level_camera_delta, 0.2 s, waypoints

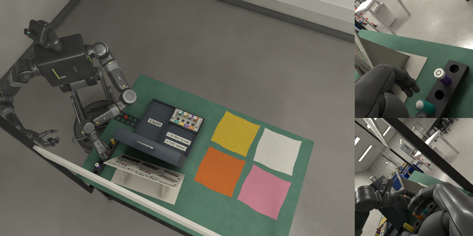R -743 1575 671, 92 0 39, 39 0 -92, 36, tips 15 21 124, 24 72 125, 6 72 125, -10 40 66, -21 39 60. L -480 1674 590, 0 100 0, -59 -1 80, 38, tips 15 -21 124, 23 -73 126, 6 -73 125, -10 -40 66, -21 -39 60. Base. Camera 2564, -1 90 45, 100 1 0

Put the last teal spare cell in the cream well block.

R500500500500500500499t500500500i500500500m500500500r500500500l500500500 L500514499499500500501t500500500i500500500m500500500r500500500l500500500 B500500500
